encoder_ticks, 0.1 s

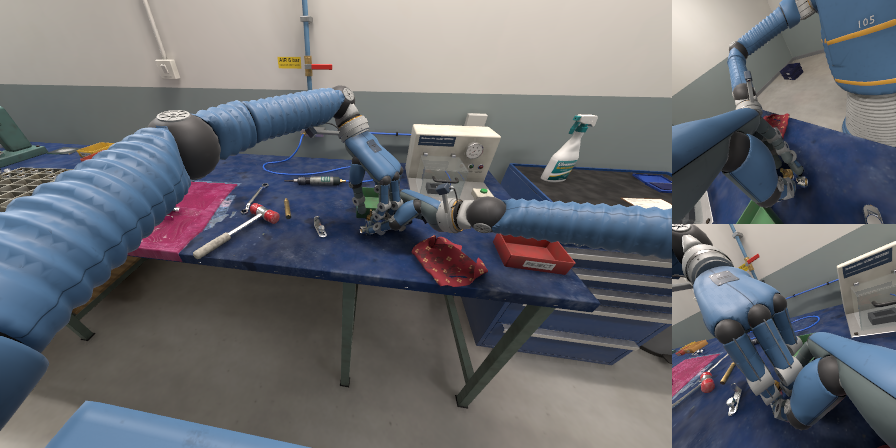R joints 91 44 73 102 60 14 -85, 733 -6 36, -7 80 -60, 100 9 0, 8, tips 27 51 198, 30 97 200, 11 72 101, -18 68 90. L joints 97 10 85 47 -46 -88 -84, 730 6 90, -1 1 -100, 51 86 0, 33, tips 26 -46 198, 42 -103 199, 12 -107 200, -18 -65 106. Torso joints 192. Camera 109 11 491, 79 13 -59, 16 -99 0
3083,2547,2884,3211,2736,2211,1075,8,27,51,198,30,97,200,11,72,101,-18,68,90,3153,2162,3011,2579,1529,1047,1088,33,26,-46,198,42,-103,199,12,-107,200,-18,-65,106,192

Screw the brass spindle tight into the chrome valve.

3089,2541,2883,3214,2735,2228,1078,0,29,69,193,32,78,194,11,72,101,-18,68,91,3169,2235,3001,2712,1512,1183,1267,34,26,-46,198,42,-104,200,11,-109,201,-18,-65,106,192
